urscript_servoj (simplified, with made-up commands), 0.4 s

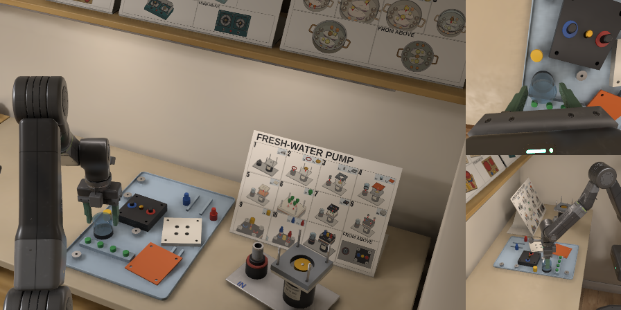R joints -18 47 86 0 47 11, 567 95 55, 0 0 -100, 12 -99 0, 64. Torso joints 532. Base. Camera -711 -540 1219, 81 17 -56, 23 -97 4
servoj([-0.3120, 0.8232, 1.4994, -0.0025, 0.8187, 0.1945])
rq_move(107)
set_torso([0.532])
set_base([0.000, 0.000, 0.0000])

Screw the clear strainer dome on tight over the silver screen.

servoj([-0.3121, 0.8243, 1.4978, -0.0027, 0.8205, 0.1949])
rq_move(172)
set_base([0.000, 0.000, -0.0001])
